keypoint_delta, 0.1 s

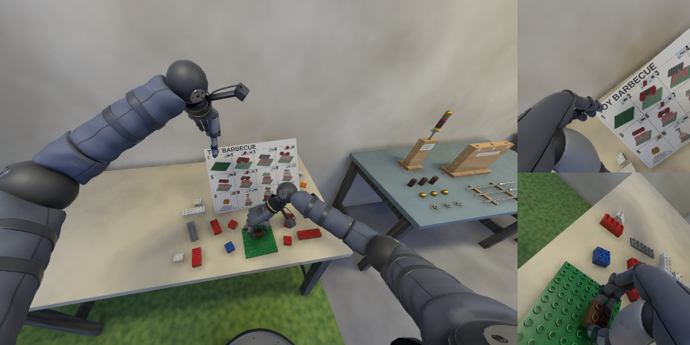R -3 638 362, 0 100 0, -98 0 -21, 26, tips 15 26 124, 23 67 125, 6 67 125, -10 43 56, -22 42 51. L -133 283 461, 0 100 0, 14 0 -99, 96, tips 15 12 123, 21 -106 124, 4 -106 125, -13 -107 122, -28 -104 102. Base. Head -8 41. Camera 679, 0 66 75, 100 0 0

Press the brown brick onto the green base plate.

R500506500486499498515499504t503528489i498484495m499485494r500500500l501499501 L500500500
